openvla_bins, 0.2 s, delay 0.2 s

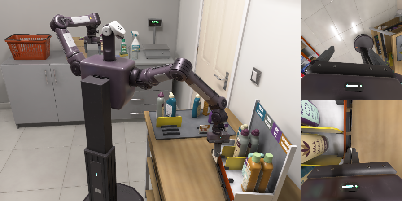R 361 293 1340, -1 98 21, -99 1 -10, 3. L -446 -373 1900, -3 89 45, 93 19 -31, 110. Base. Camera 959, 3 -89 -45

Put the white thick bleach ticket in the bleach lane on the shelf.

130 131 123 128 134 130 0 128 128 128 128 128 128 255 128 128 128
